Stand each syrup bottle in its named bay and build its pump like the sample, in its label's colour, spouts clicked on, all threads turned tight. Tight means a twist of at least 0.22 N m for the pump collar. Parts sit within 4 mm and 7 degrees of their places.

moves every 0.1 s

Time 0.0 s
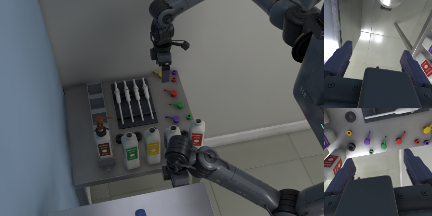C552 R500800539500600500478500598094e562702563 L511796408500600500478500598094e590772378

hold
L504499500500501502500
L510496501499503506500
L519494502499506510500
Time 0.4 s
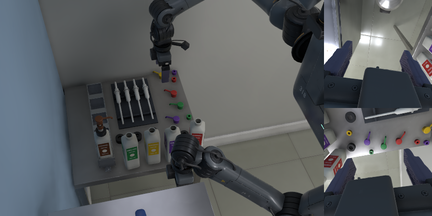C552 R500800539500600500478500598094e562702563 L514795408493600499482499598094e593774376

L526491503499508514500
L530489504499509516500
L531488505499510517500
L530488505498510517500
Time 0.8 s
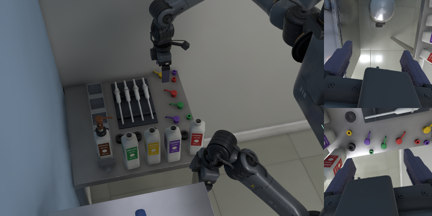C552 R500800539500600500478500598094e562702563 L527790410469595500496498600094e607779364

L530488505498509516500
L526489504499508514500
L519491503500506511500
L511495502500504506500
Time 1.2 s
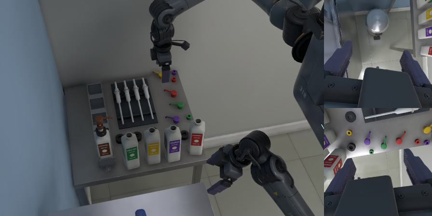C552 R500800539500600500478500598094e562702563 L537786411451587503507500600094e612777344

L504498501500502502500
hold
hold
hold
B500498505
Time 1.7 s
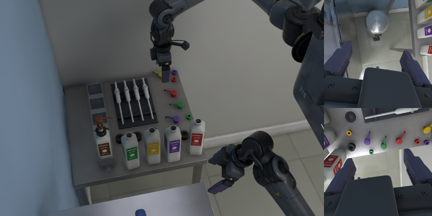C552 R500800539500600500478500598094e562702563 L538786412450587504508500600094e612777343

B499494517
B498488533
B497483548
B497478559
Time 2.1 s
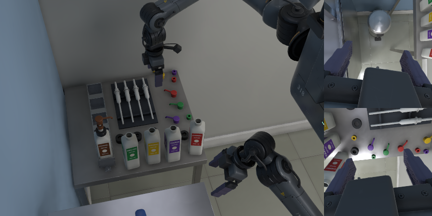C552 R490800531500600500469500595094e550702561 L540786408450587499499500600094e620777347

B496476565
B496475567
B497477565
B497480557
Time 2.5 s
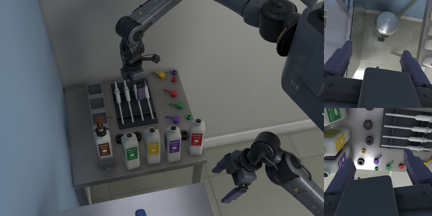C552 R471800513500600500451500587094e524702554 L544786403452587490479500598094e636777358

B498483546
B498488532
B499495516
hold
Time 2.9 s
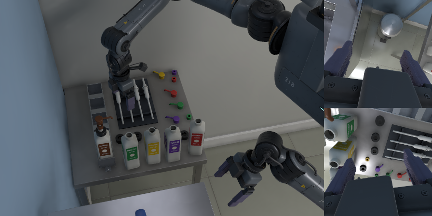C552 R462800502500600500442500582094e511702548 L547786400453587485469500595094e643777365

hold
hold
hold
hold
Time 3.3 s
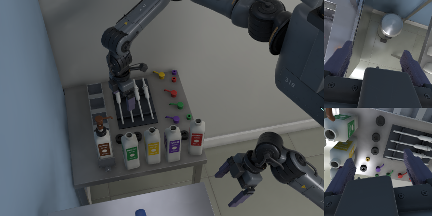C552 R463800502500600500442500582094e511702548 L547786399453587484469500595094e643777365

hold
R500497500 L500497500
R500491500e500491500 L500491500e500491500
R500483500e500482500 L500483500e500482500
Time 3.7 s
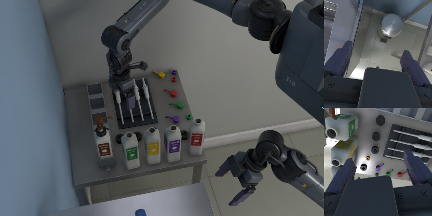C552 R463797502500600500442500582094e511701549 L547782399453587484469500595094e642776365

R499477500e500478500 L499477500e499479501
R500476500e501479501 L500476500e498480501
R500477500e500480501 L500477500e499480501
R500479500e500480500 L500479500e500480500
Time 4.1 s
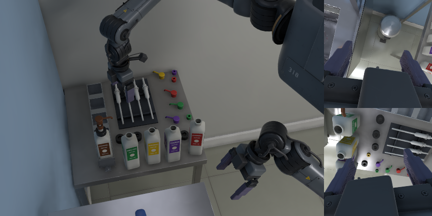C552 R463787502500600500442500582094e511691549 L547772399453587485469500595094e642767366

R500481500e500480500 L500481500e500480500
R500481500e500480500 L500481500e500480500
R500482500e500480499 L500482500e501480499
R500487500e499481498 L500486500e503479497
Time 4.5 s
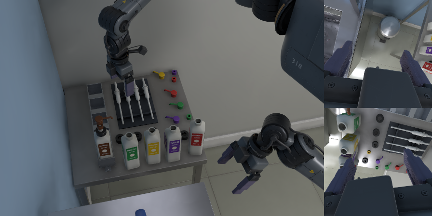C552 R463779502500600500442500582094e511682549 L547765399453587484469500595094e642758365

R500494500
hold
hold
hold
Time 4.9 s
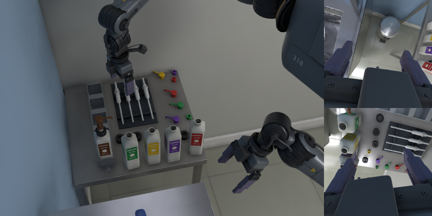C552 R463778502500600500442500582094e511680548 L547763399453587484469500595094e643755365

hold
R507505497500501500500
R515512493500502501492
R526523486499507504500
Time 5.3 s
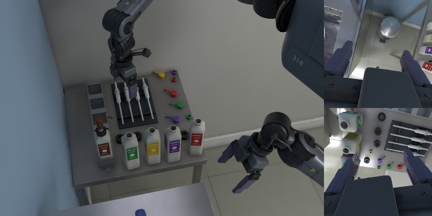C552 R467782500498600500445499583094e511680549 L547763399453587484469500595094e642755365

R535532479497513508460
R540537474495516512460
R541539470494517514460
R538539469493517513472
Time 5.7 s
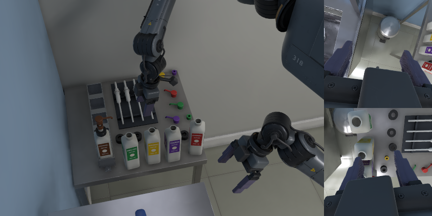C552 R484798488480598496467497594054e513685550 L547763399453587484469500595094e642755365

R533537471493515511500
R523528480495509507500
R513518488498503503500
R504509495
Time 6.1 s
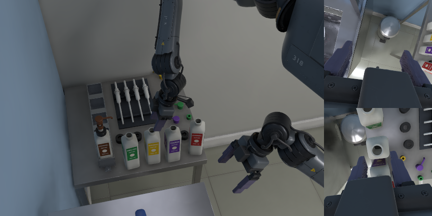C552 R493809480471595494478500598046e510693544 L547763399453587484469500595094e642755365

R501503498500500500500
Re498498498
hold
hold
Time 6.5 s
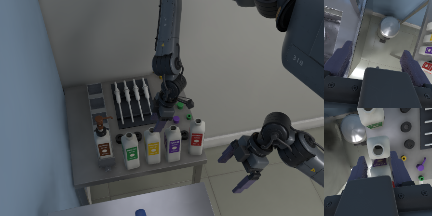C552 R493809480471595494478500598046e509693543 L547763399453587484469500595094e643754365

hold
Re503503503
Re507507507
Re508508508
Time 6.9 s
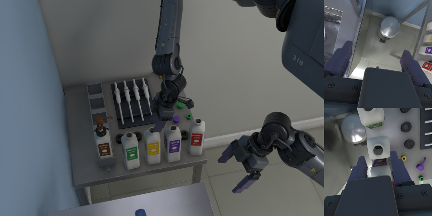C552 R493809480471596494478500598046e511694545 L547763399453587484469500595094e643754365

Re508509507
Re508509507
Re509510506
Re509509506
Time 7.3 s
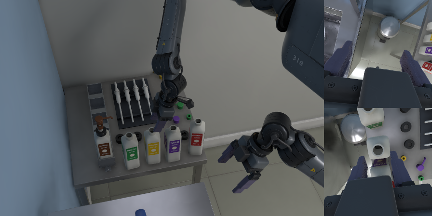C552 R493809480471596494478500598046e514698548 L547763399453587485469500595094e643755365

Re508508506
Re508509505
Re509510505
Re510510505
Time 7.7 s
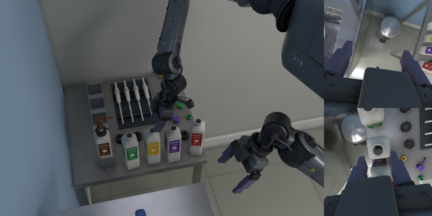C552 R493809480471596494478500598046e518702550 L547763399453587485469500595094e643755365

Re510510505
Re511511505
Re512512505
Re513513505
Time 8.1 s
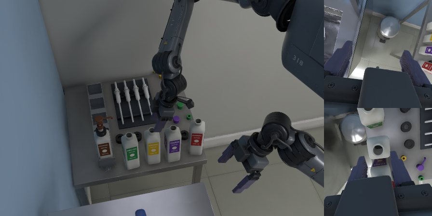C552 R493809480471596494478500598046e523707552 L547763399453587485469500595094e643754365

Re515515505
Re516516504
Re518517503
Re520519503
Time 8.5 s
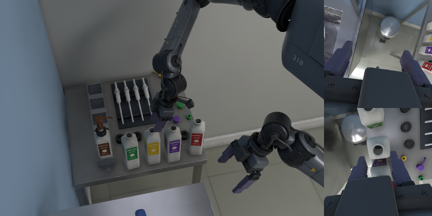C552 R493809480471596494478500598046e530714554 L547763399453587485469500595094e643754365

Re522521502
Re524523500
Re527525498
Re529526495
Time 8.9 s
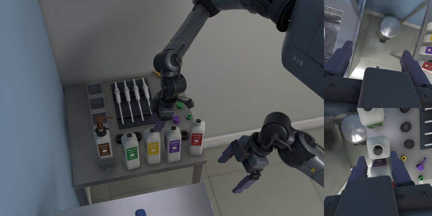C552 R493809480471596494478500598046e541724554 L547763399453587485469500595094e643755365

Re530527492
Re531528489
Re532527486
Re532526483
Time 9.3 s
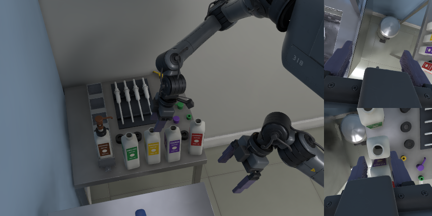C552 R493809480471596494478500598046e555736549 L547763399453587485469500595094e643755365

Re531525480
Re526521481
hold
hold
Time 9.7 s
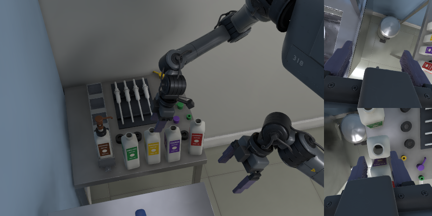C552 R493810480471596494478500598046e565744542 L547763399453587484469500595094e643755365

hold
R496510499
R492521498
R491524499
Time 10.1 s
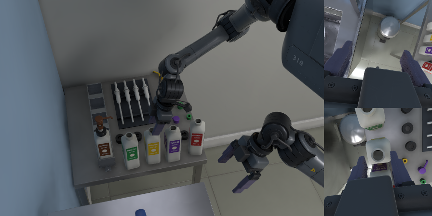C552 R491815479471596494478500598046e564744542 L547763399453587484469500595094e642755365

R492521499
R496513499
hold
hold
R500499500500501500460
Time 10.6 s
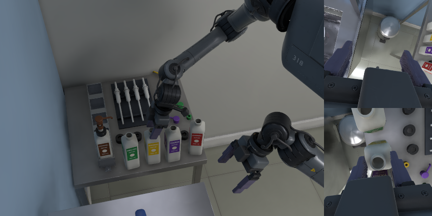C552 R489820479471596494478500598046e562743542 L547763399453587484469500595094e642755365

R500500500500501500460
R500500500500500500460
hold
hold
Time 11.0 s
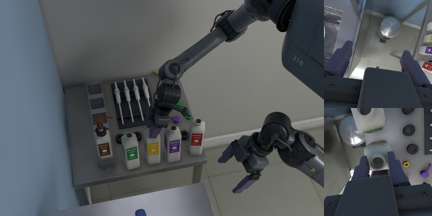C552 R489820479471596494479500598030e562743542 L547763399453587484469500595094e643755365

R500500500500500500469
hold
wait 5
R500492501
R499482504
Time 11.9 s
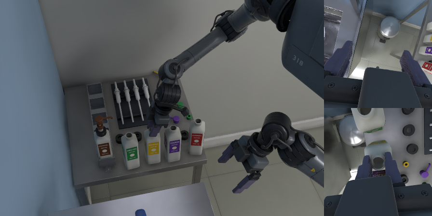C552 R489819479471596494479500598027e562744542 L547763399453587484469500595094e642755365

R495470514499500500500
R489461526499499501500
R479461539499499501500
R467467546498499501500e485480521
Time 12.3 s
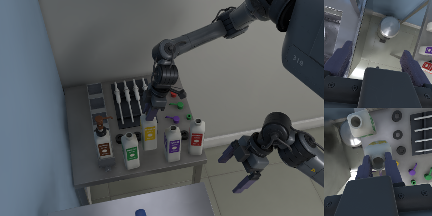C552 R484804490470595492478501597027e562741545 L547763399453587485469500595094e643755365

R453473538497499502500e469471523
R442478526498499502500e459474511
R434484514498499502500e455484494
R433493504498498502500
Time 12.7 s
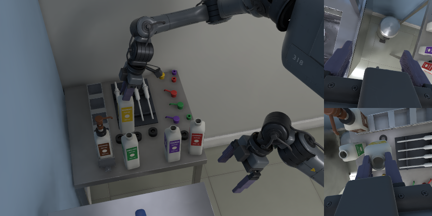C552 R460794503468594488476505597027e546731550 L547763400453587485469500595094e643754365

R439507497498499502500
R448518493498500502500
R468523493499500502500
R486520496
